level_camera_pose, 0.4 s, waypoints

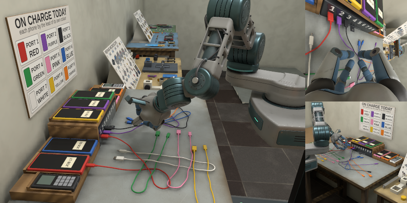R -33 439 803, -38 65 66, 72 -25 65, 21, tips 0 -20 157, 20 0 157, 0 20 158, -20 0 158. Base. Camera 530, 0 42 91, 100 0 0
R492610451462565566572475565021t500500500i500500500m500500500r500500500 B500500500

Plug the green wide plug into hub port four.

R504615447504564577587460529022
